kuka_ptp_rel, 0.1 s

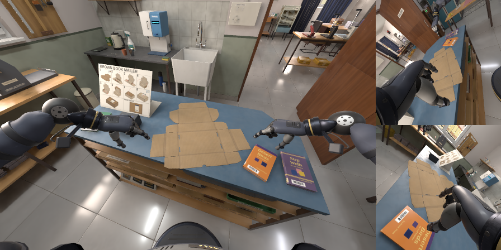R joints 4 77 -3 107 114 -60 -52, 453 -339 157, 10 18 -98, 47 85 21, 57, tips 15 -2 124, 15 96 125, 6 44 75, -10 40 66, -22 39 59. L joints 46 72 -41 121 110 -60 -37, 420 201 202, 6 -20 -98, -25 94 -21, 57, tips 15 2 124, 15 -96 125, 6 -44 74, -10 -40 66, -21 -39 60. Torso joints 728. Base. Head 0 46. Camera 131 0 590, 70 0 -72, 0 -100 0

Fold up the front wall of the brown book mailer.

R: PTP_REL {A1 4.10, A2 -2.10, A3 -3.66, A4 -1.00, A5 -1.32, A6 -1.26, A7 0.13}
R: GRIP(57.1)
L: PTP_REL {A1 0.04, A2 0.00, A3 0.02, A4 0.02, A5 0.02, A6 -0.03, A7 0.05}
L: GRIP(57.2)
